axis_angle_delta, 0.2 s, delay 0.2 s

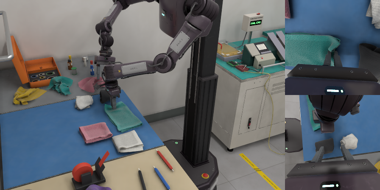R 445 -172 924, 24 34 -91, 97 -1 26, 57. L 439 -46 799, 0 9 -100, 0 -100 -9, 9. Base. Camera 909 1388 1744, -36 -79 -50, -91 42 -1

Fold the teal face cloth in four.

right position: 0.0 0.1 0.0
left position: 0.1 0.9 1.7; rotation: -1.00 0.00 -0.01 5.0; gripper: 0.5
base: 0.0 0.0 0.0
